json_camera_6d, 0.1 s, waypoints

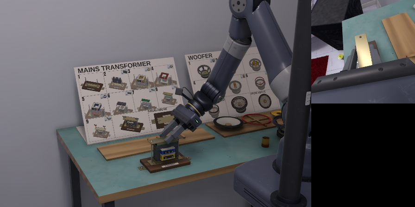R 33 113 1453, -72 68 -11, -42 -31 85, 33. Base. Camera 689, 0 -94 -33
{"arm": {"position": [0.033, 0.113, 1.453], "rotation": [-0.550, -0.662, -0.510, -0.419, -0.309, 0.854], "gripper": 0.033}, "base": [0.000, 0.000, 0.000]}

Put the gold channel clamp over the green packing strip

{"arm": {"position": [0.034, 0.118, 1.455], "rotation": [-0.550, -0.662, -0.509, -0.419, -0.309, 0.854], "gripper": 0.023}, "base": [0.000, 0.000, 0.000]}
